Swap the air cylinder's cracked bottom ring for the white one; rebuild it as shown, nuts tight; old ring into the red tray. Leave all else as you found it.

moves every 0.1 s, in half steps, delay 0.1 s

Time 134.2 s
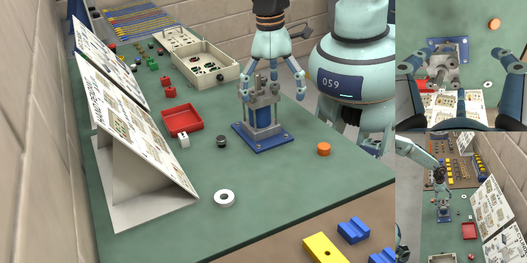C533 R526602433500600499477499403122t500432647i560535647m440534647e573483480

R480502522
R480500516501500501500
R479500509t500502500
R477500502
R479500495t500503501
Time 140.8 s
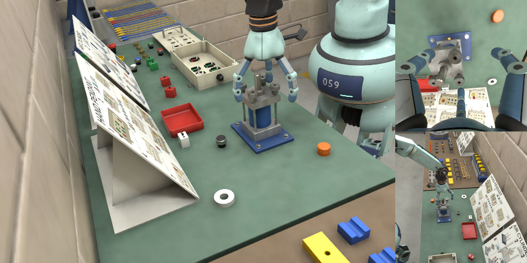C533 R523603433500600500473500404118t500437648i560535647m440534647e572484479

R482500522t500491498
R480500516
R480500508t500502500
R480500499t500505501
R479500492t500505501
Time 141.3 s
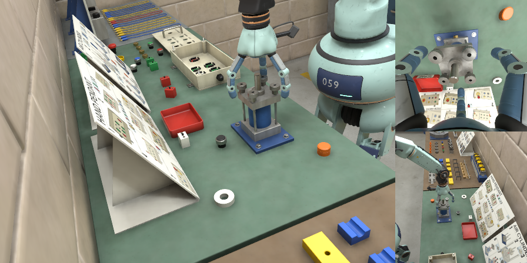C533 R520603438500600500473500404126t500426646i560535647m440534647e571484481

R481500488t500504501
R485500481t500505501
R492500477t500507501
R499500473
R508500473t500509501
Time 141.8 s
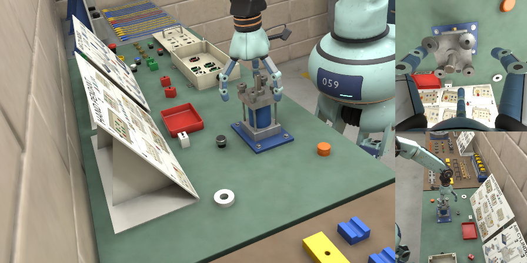C533 R515603435500600500474500403125t500426646i560535647m440534647e568486479

R516500476t500508501
R524500485t500505501
R526500492t500501501
R521500499t500497500
R518500505t500496499
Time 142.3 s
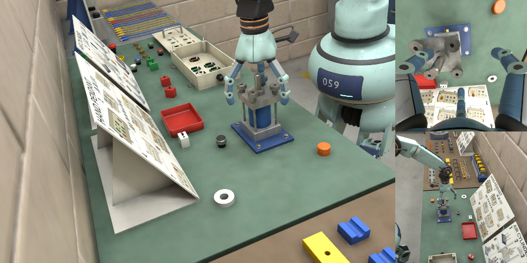C533 R519602430500600500474500403119t500436647i560535647m440534647e569486477

R517500512t500494499
R516500520t500493499
R512500524t500490499
R503500527t500488498
R492500527t500488498
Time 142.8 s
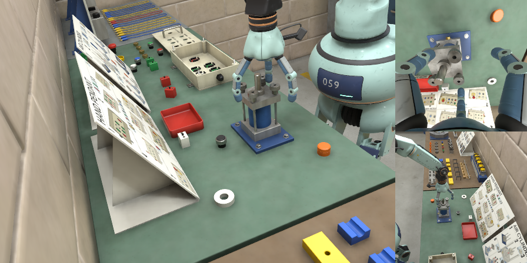C533 R523602433500600500473500404118t500437648i560535647m440534647e572484479

R484500524t500490498
R480500516t500495499
R481500509t500502500
R480500502t500505501
R480500494t500506501
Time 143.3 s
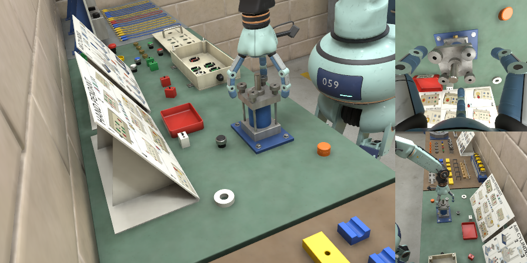C533 R520602438500600500473500404126t500425645i560535647m440534647e571484481

R481500488
R486500483t500505501
R491500479t500506501
R498500474t500508502
R505500473t500509502
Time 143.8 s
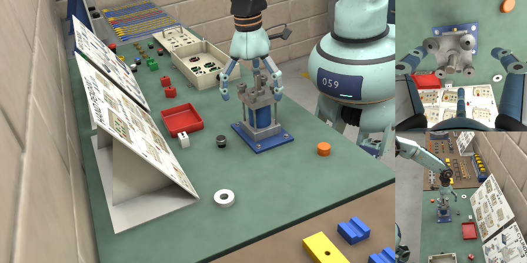C533 R515602436500600500474500403126t500426645i560535647m440534647e568486479

R515500475t500509502
R522502482t500506501
R526502489
R523500498t500498500
R521500505t500496499
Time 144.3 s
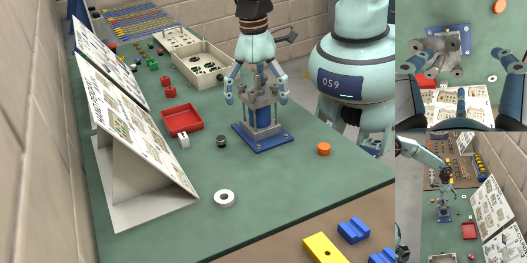C533 R519602430500600500474500403119t500436648i560535647m440534647e569486477

R518500510t500495499
R516500517t500493499
R511500523t500491499
R502500526t500492498
R494500522
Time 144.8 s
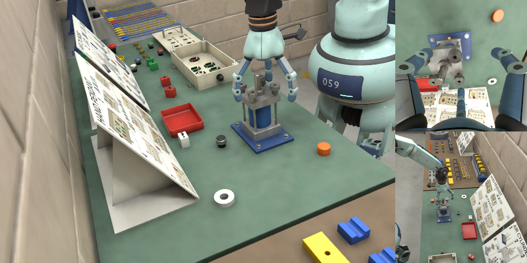C533 R523602433500600500473500404121t500433647i560535647m440534647e572484479

R488500519t500497499
R487500515
R483500511t500503501
R479500504t500504501
R483500500
